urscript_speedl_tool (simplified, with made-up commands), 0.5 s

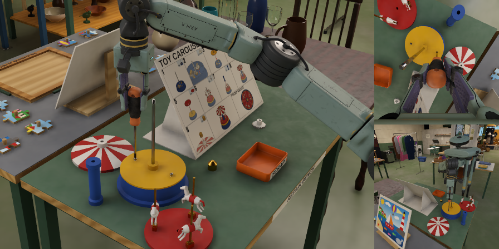R -103 605 1084, 0 100 -1, -97 0 25, 31. Base. Camera 835, 2 52 85, 100 -4 0

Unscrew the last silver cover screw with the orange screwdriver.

speedl(in_tool([0.005, 0.003, 0.000, -0.02, 0.00, 2.14]), a=5)
rq_move(209)
set_base([0.000, 0.000, 0.000])
